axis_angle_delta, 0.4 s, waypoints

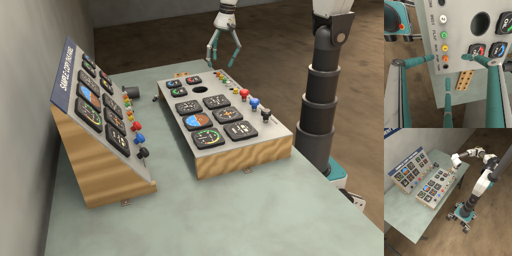R 404 -147 948, 17 -9 -98, 86 -47 20, 82, tips 0 -47 199, 41 24 200, -41 23 199. Base. Camera 733 1030 1392, -14 -84 -53, -97 21 -8

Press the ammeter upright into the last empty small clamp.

gripper: 8.2; thumb: 0.0 0.0 0.0; index: 0.0 0.0 0.0; middle: 0.0 0.0 0.0
base: 2.2 0.0 3.0
